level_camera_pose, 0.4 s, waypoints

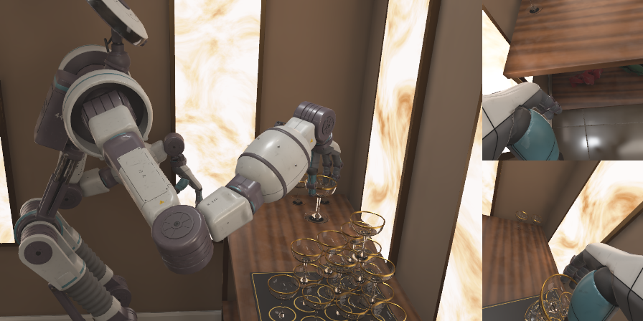R 246 632 1395, 1 100 1, 58 -1 81, 74, tips 22 12 153, 30 107 155, 6 106 155. L -194 985 1907, -31 87 -39, -81 -46 -37, 119, tips 21 14 152, 30 -130 154, 6 -130 154. Base. Camera 1732, 1 38 93, 100 -4 0
R561658599501600501558499581074t500500500i500500500m500500500 L451746727469587461419454463119t500500500i500500500m500500500 B500500500

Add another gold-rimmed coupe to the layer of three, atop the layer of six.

R564659579501600500557500582059t500511500i500491500m500497500
